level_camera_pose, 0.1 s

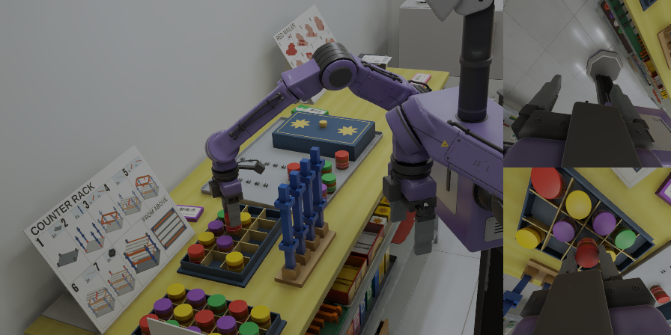R -151 939 1405, 0 100 0, -34 0 94, 42. L 211 688 934, 0 100 0, -21 0 98, 94. Base. Camera 1035, -5 49 87, 99 11 0
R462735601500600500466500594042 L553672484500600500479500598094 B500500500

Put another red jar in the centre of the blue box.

R462743601500600500466500594032
